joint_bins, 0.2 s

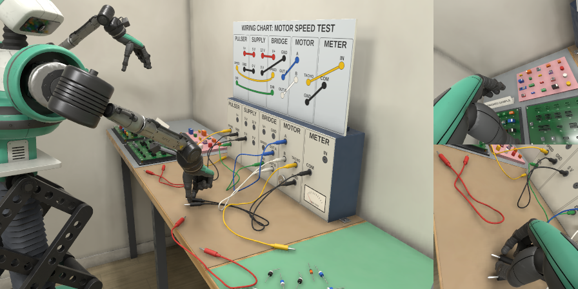R joints 78 108 -105 118 108 -26 -32, 339 -398 19, -5 10 -99, 91 42 0, 5, tips 16 33 123, 16 62 124, 7 43 73, -10 40 65, -21 39 58. L joints 98 40 -62 108 65 -101 58, 512 113 353, 0 0 -100, -100 0 0, 96, tips 15 12 123, 21 -106 124, 4 -106 125, -13 -107 122, -28 -104 102. Torso joints 254. Base. Camera -320 -1164 510, 67 67 -31, 70 -71 -1

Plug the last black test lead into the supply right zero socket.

136 126 131 119 145 111 105 0 127 126 129 128 130 128 128 128 129 128 128 128 128 128 129 128 128 128 128 128 128 128 255 128 128 128 128 128 128 128 128 128 128 128 128 128 128 128 128 128 128 128
